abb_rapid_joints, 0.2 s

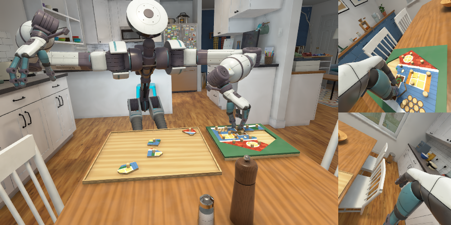R joints 118 100 -57 130 -106 93 -119, 519 -537 312, 0 0 -100, 82 -57 0, 119, tips 21 -14 152, 30 130 154, 6 130 155. L joints 124 61 -99 124 47 -88 101, 692 290 53, -1 1 -100, -83 -56 0, 0, tips 21 -45 153, 24 -73 154, 9 -55 79. Torso joints 298. Base. Camera 1424 -269 407, -91 28 -31, 30 95 -4
T_ROB_R: MoveAbsJ [118.1,99.8,-56.7,129.6,-105.5,92.5,-118.5], vmax, fine, tool0;
T_ROB_R: g_MoveTo 119.0;
T_ROB_R: Set_thumb [21.3,-13.6,151.9];
T_ROB_R: Set_index [29.9,129.6,153.6];
T_ROB_R: Set_middle [5.8,130.3,154.5];
T_ROB_L: MoveAbsJ [124.1,61.3,-99.3,124.0,47.2,-88.2,100.6], vmax, fine, tool0;
T_ROB_L: g_MoveTo 0.0;
T_ROB_L: Set_thumb [21.1,-45.5,153.1];
T_ROB_L: Set_index [24.1,-73.0,154.2];
T_ROB_L: Set_middle [8.8,-55.3,79.0];
Set_torso [297.6];
Set_base [0.0,0.0,0.0];

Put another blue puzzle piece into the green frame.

T_ROB_R: Set_thumb [21.2,-13.5,151.9];
T_ROB_R: Set_index [30.0,129.5,153.6];
T_ROB_L: MoveAbsJ [123.8,61.2,-99.3,123.8,47.1,-88.1,101.1], vmax, fine, tool0;
T_ROB_L: g_MoveTo 0.5;
T_ROB_L: Set_thumb [22.6,-53.9,150.4];
T_ROB_L: Set_index [25.1,-65.4,151.8];
T_ROB_L: Set_middle [8.7,-55.3,78.8];
Set_base [0.1,0.1,0.0];
